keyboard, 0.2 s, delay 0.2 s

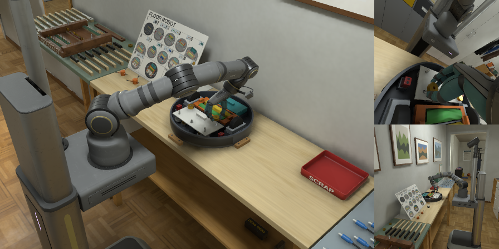R 112 829 1189, 1 100 0, -98 1 -18, 18, tips 12 23 105, 20 53 105, 5 54 105. Base. Camera 922, 0 59 81, 100 -1 0

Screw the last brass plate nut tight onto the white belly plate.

> f1 s1 x15
